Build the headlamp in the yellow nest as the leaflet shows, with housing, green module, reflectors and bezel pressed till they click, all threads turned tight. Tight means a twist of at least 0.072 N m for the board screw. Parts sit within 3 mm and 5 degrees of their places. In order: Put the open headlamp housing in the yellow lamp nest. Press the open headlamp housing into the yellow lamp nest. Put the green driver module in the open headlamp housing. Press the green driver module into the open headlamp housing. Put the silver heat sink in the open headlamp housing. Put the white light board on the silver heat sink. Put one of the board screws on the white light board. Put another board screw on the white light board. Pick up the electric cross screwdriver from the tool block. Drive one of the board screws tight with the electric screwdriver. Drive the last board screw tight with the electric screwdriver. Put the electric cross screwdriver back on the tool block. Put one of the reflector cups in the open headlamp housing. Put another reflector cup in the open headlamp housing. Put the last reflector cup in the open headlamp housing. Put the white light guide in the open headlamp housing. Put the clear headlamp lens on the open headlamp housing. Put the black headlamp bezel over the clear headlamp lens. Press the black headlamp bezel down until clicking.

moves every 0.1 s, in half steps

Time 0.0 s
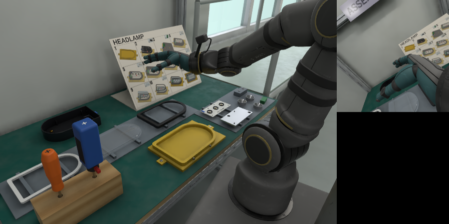C531 R488560415406519472472502596081t513490603i518589604m503590605e565516339

R500500502
R500496502
R500484502e500484500
R500466502e500466500
R498448502e500450498
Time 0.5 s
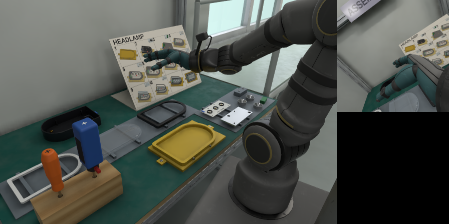C531 R488558415406519472472502596081t513490603i518589604m503590605e565514339

R498434502e503446494
R500434502e503446494
R500438502e503446496
R500444502e500446500
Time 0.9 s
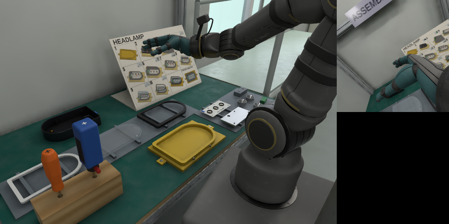C531 R488548415406519473472502596081t513490603i518589604m503590605e566505338

R500448502e500446500
R500448502e500446500
R500450500e500446502
R498458502e497442506
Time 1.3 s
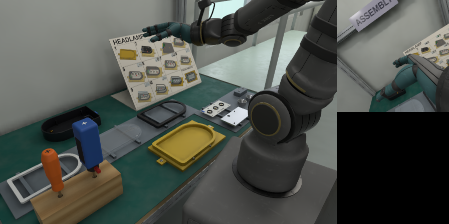C531 R488539415406519473472502596081t513490603i518589604m503590605e566496338

R498472502e497456507
hold
hold
hold
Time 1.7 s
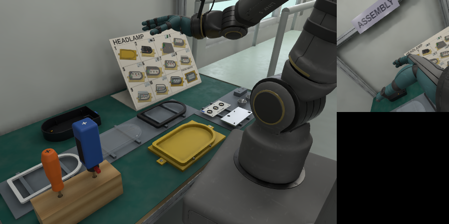C531 R488536415406519472472502596081t513490603i518589604m503590605e565491340

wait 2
R496502501498498498500
R488506498493494495500
R476512495485488491500
R467518494478482486500
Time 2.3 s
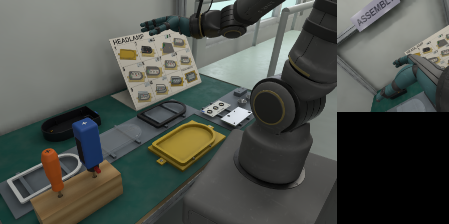C531 R486537414407520469470505595081t513490603i518589604m503590605e565491341

R457528492472476478500
R449540490467472471500
R443554489461472462500
R441566489459474451500
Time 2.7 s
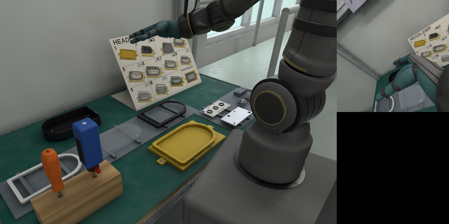C531 R479542412416526452459526587081t513490603i518589604m503590605e560489348

R444578493456478441500
R447588500458484431500
R451598509464492424500
R455604522473502417500
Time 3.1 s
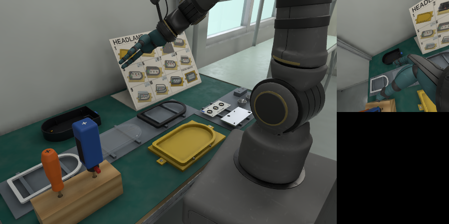C531 R471556410434539436465560573081t513490603i518589604m503590605e550490360

R457608534484512415500
R458606549498522416500
R456602561511530421500e405548557
R451592572526536430500e407554549
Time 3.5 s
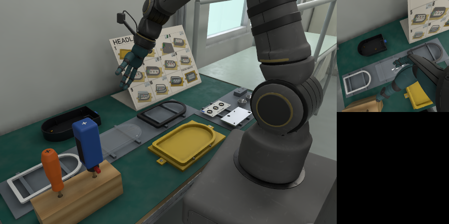C531 R465574417452562438503572570081t513490603i518589604m503590605e535496372

R446582581538540440500e410560542
R439568586548542454500e414564534
R433554585555540466500e420568525
R428540580557538480500e425568518
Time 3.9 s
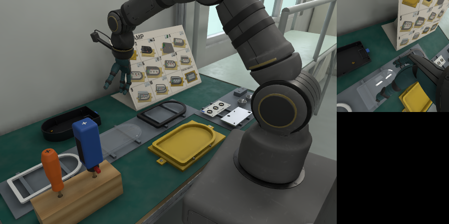C531 R456587431464586464538549579081t513490603i518589604m503590605e521506378

R425528571557534491500e435566512
R427518561555530500500e442560507
R431510550550524506500e451554503
R440504537543520510500e460546498
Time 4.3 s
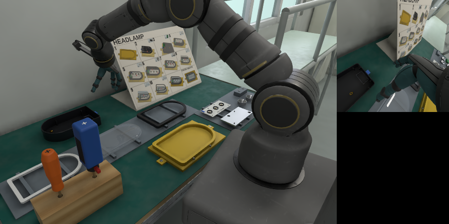C531 R445591441464593493552526582081t513490603i518589604m503590605e511517380

R452500527535514511500e469536500
R464500519525510509500
R479498512515506507500
hold
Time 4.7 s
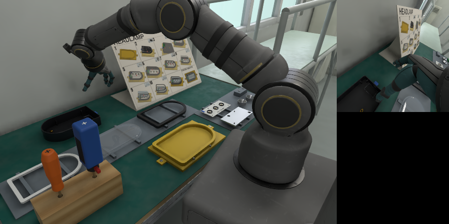C531 R437592446460591514558513581081t513490603i518589604m503590605e507522380

hold
hold
hold
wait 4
R502522502t500504501i500497501m500496500
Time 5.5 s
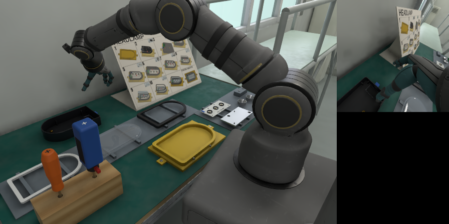C531 R436592447459590515558512581081t513490603i518589604m503590605e507522380

R502546502t500509501i500491501m500490500
R502558502t500511501i500489501m500488500
R500554502t500513500i500488500m500488500
R500534502502500498500t500511500i500489500m500488500
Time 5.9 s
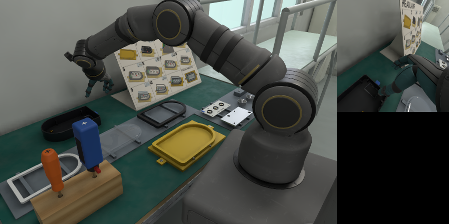C531 R436599447459590515558512581064t513501605i518577606m504577605e505525380

R502518500t500511500i500489500m500488500
R502506500t500513500i500489500m500488500
R502502500500500500500t500512500i500489500m500489500
Rt500510499i500494499m500497499
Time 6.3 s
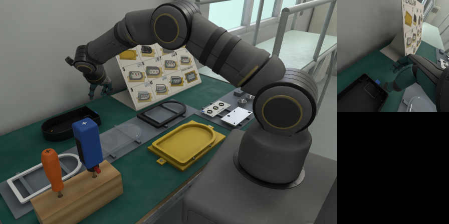C531 R437601447460590516558511581035t513515605i518563606m504563605e504526380

Rt500499500i500498500m500499500
Rt500501500i500498500m500498500
Rt501512497i500491498m500495499 B500504497
Rt500501500i500498500m500498500 B501515489
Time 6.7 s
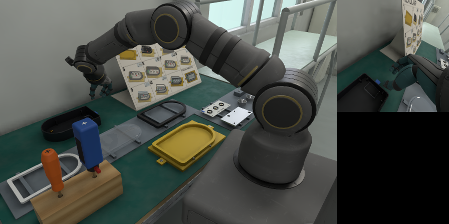C531 R437602447460590516558512581026t513520604i518558605m504560605e504526380

Rt501509498i500494499m500497499 B502531477
Rt499495501i500503501m500500501 B503545466
B504554460
B504556459
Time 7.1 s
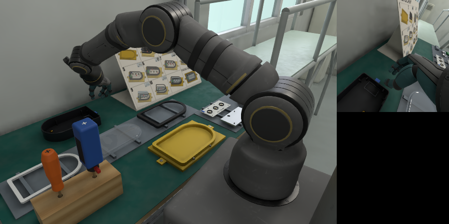C531 R436601445461590520565512575023t513522604i518557605m504558605e498526372

Ri500502500 B504551462
B503541469
B502527479
hold
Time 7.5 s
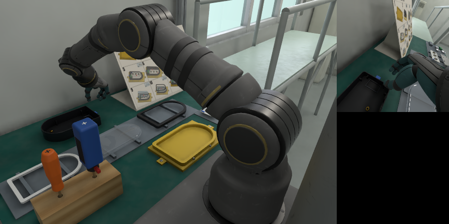C531 R435602442463590523571511569026t512520604i518559605m504559605e490526365

hold
hold
hold
hold
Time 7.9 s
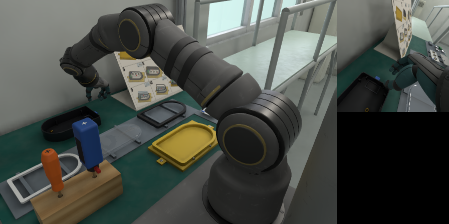C531 R435601443463590523572512569027t512520604i518559605m504559605e490526365

hold
hold
R497516506
R494536511500498500500
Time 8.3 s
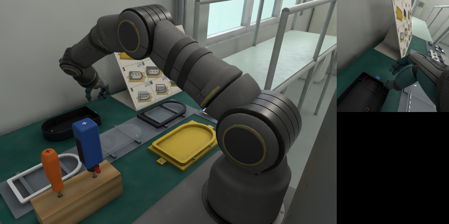C531 R435603443463590523572512569027t512520604i518559605m504559605e490527365

R491562517
R490580520500496502500
R491582517
R494576509
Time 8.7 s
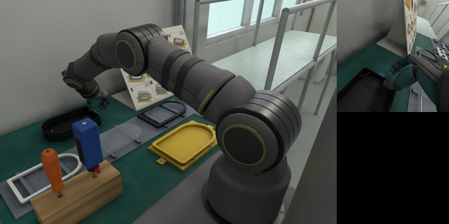C531 R433615446463590522570512570027t512520604i518559605m504559605e487536367

R497558504
R500544502500500500500
R502530502
R502522500
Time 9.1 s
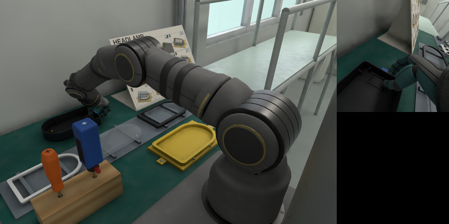C531 R433622446463590522570512570027t512520604i518559605m504559605e486542368

hold
hold
hold
R500500500t500502500i500498500m500497500
Rt500505500i500496500m500495500
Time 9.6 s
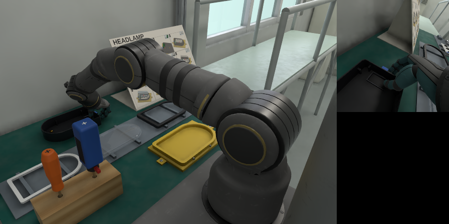C531 R433623446462590522570512570026t512520604i518559605m504558605e486543368

Ri500496500m500494500
Rt500504500i500496500m500494500
Rt500503500i500496500m500494500
Rt500503500i500496500m500494499
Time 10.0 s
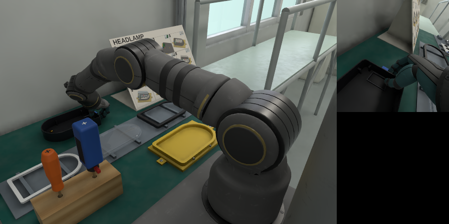C531 R433623446462590522570512570015t513525604i518554605m504551606e486543368

Rt500504500i500495500m500494499
Rt500504500i500495500m500495500
Rt500504500i500495500m500496500
Rt500504500i500495500m500496500
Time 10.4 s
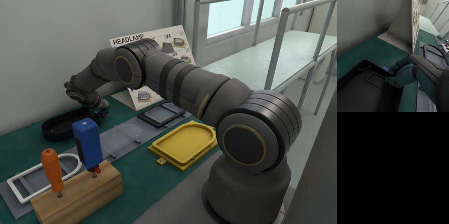C531 R433623446462590522570512570005t513529604i518548605m504545605e486543368

Rt500504500i500495500m500500499
Rt500501500m500499500
Rt502516494i499490495m500494497
Rt504531483i498481488m501488493
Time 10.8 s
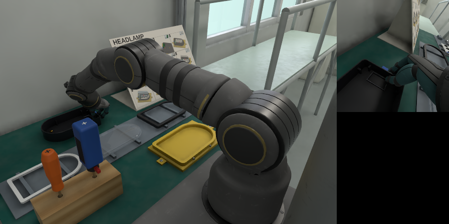C531 R433623446462590522570512570000t513531604i518543605m503544605e486543368

Rt507539473i498475483m501484490
Ri498477485
Rt507540472i498476485m503484490
Rt506539473
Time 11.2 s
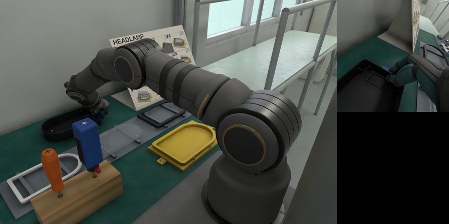C531 R433623446462590522570512570000t513533604i518542604m503543605e486543368

hold
hold
R502480500
R502458500
R505428497
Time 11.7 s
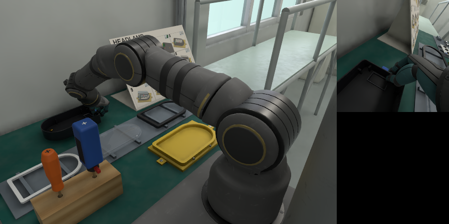C531 R433621446462590522570512570000t513533604i517542604m503543605e486542368

R512414492
R527422475
R544442460
R551468455e528416473
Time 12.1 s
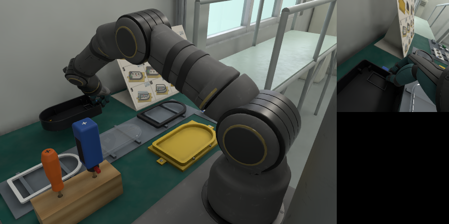C531 R437608442462590522570512570000t513533604i517542604m503543605e488529365

R546484460
R531496475
R517498487
hold
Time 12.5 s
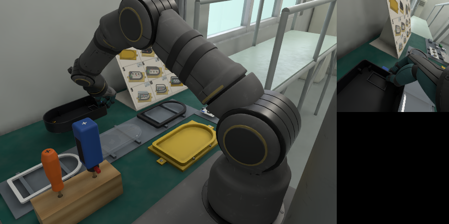C531 R442607438462590522570512570000t513533604i517542604m503543605e491521362

R502500498498500500500
hold
hold
hold
Rt506539472i498478485 B502498501
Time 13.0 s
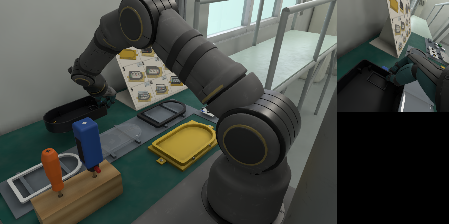C531 R442607437463590522570512570000t513533604i517542604m503543605e491521362

B507492505
B511488508
B509490507
hold
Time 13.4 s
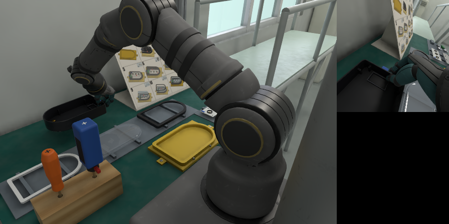C531 R440608441462590521569512571000t513533604i518541604m503543605e491521366

R501496496500500502500
hold
hold
hold
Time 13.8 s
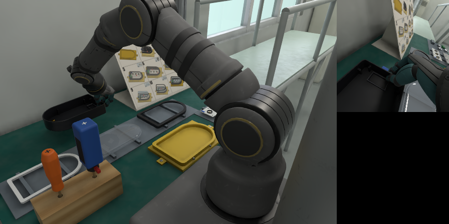C531 R440607441462590521569513571000t513533604i518541604m503543605e491521366

R505500505500492500500i498478486m501483490
R509500508500482500500
R515500515500470500500
R519498518500462502500
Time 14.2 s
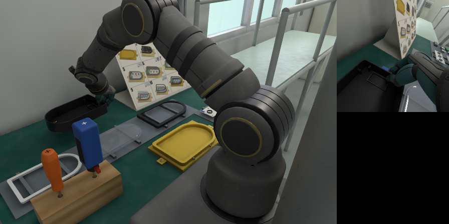C531 R441608442461590518563512576000t513533604i517542604m504543605e492520367

R521500520500456502500
R522500523498452502500
R520500522498450500500
R521502520498450500500
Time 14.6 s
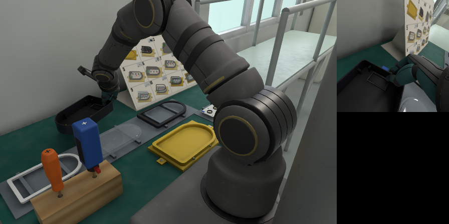C531 R444608444457590508545513588000t513533604i517542604m504543605e498517370

R519500518500450500500
R520500514500450502500
R518500512500450502500
R517500509500450502500
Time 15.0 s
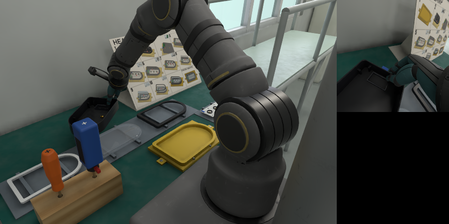C531 R447608447457590495516513598000t513533604i517542604m504543605e506516376

R515502507500450502500t507539472i498479487m501482489
R513500505500450500500
R512500502500450500500
R510498500500450502500
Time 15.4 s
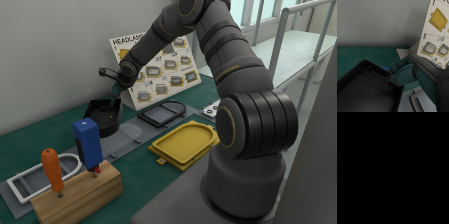C531 R449609447460590485491513599000t513533604i518542604m503543605e519519384

R511498496498450502500
R511498494500450502500
R512498490500450502500
R512500488500450502500
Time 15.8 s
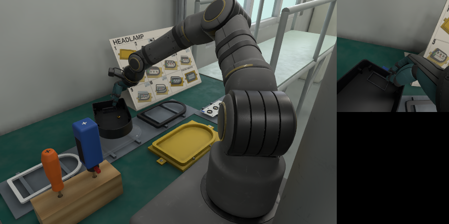C531 R451609446466590474465513593000t513533604i518542604m503543605e533528391

R513500484500450502500
R514500480498450500500
R514500478498450500500e538562513
R515500474500448500500
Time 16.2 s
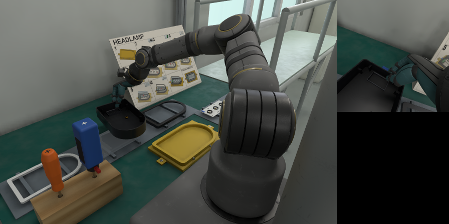C531 R453609442475590465438513577000t513533604i518542604m503543605e541538394

R517500473500448502500
R516500472500452502500
R512500480498466500500
R507500487498480500500
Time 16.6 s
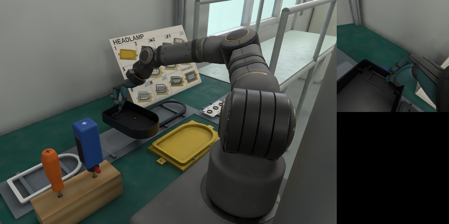C531 R456609438485590460420512559000t513533604i518542604m503543605e544545396

hold
hold
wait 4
R498500500
R498500500500500498500i498480488m502482488
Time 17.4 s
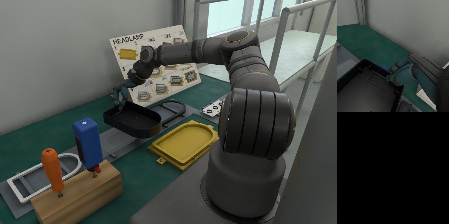C531 R456609438486590459418513556000t513533604i518542604m503543605e544546396

hold
hold
hold
R507500487500484500500
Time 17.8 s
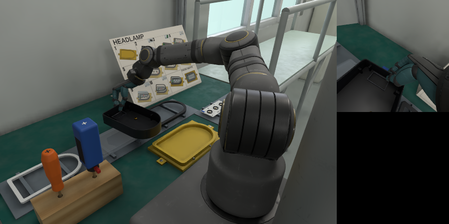C531 R456609437487590459418513555000t513533604i518542604m503543605e544546396

R513500476500470500500
R521500465500456500500
R524500462498452500500
R528500461498450500500
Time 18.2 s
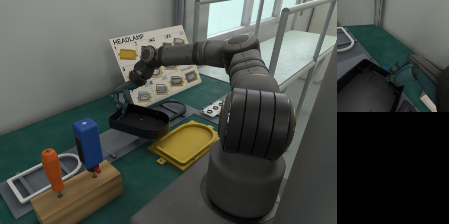C531 R459610433495590457409513539000t513533604i518542604m503543605e545548396

R530500459498450500500
R533502455500450500500e510518500
R535500454500450500500
R538500452500450500500
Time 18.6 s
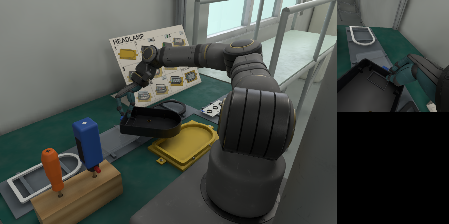C531 R465610426506590458402513512000t513533604i518542604m503543605e547550396

R542500453498450500500
R544500451498450498500
R546500452498450498500
R548502450498450498500
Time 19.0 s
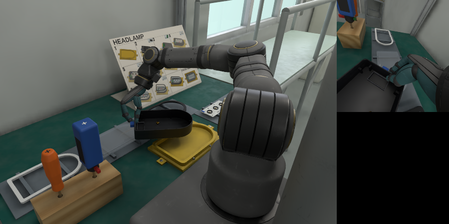C531 R473610417519590462403513481000t513533604i518542604m503543605e549551395

R552502451498450500500e519504496
R555502449500450500500e523502494
R559500450500450500500e526498493
R560500451500450498500e526498493
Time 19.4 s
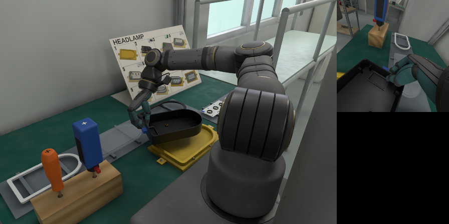C531 R482611410529590469412513455000t513533604i518542604m503543605e553551394

R564500453498450498500e526492491
R562502455498452498500m502481487e529494489
R557508458498456498500
R546514464500464498500
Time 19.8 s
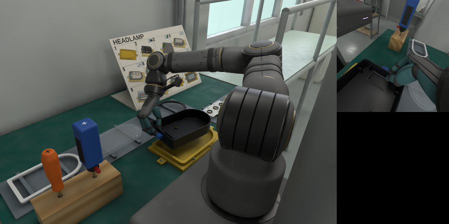C531 R491611403536590476424513436000t513533604i518542604m503543605e557550393

R534522474500474498500
R520526483500484500500
R509526494
R502518498
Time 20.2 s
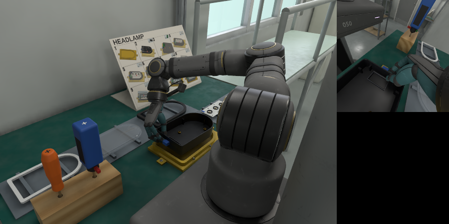C531 R496616400538590481433513427000t513533604i518542604m503543605e559551392

R500510500
R500504500500500498500t506540471i498481489
hold
hold
hold
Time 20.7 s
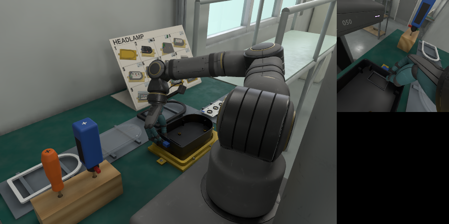C531 R496617400539590481433513427000t513533604i518542604m503543605e559551392

R498500500500498498500
R498506500501492496500
R498510500501490496500
R498512500
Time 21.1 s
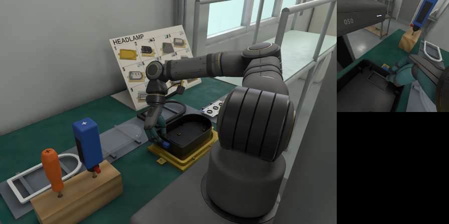C531 R496618400541590482436514425000t513533604i518542604m503543605e557551393

R500514502500496498500
R500514502
R500516502
R500498502
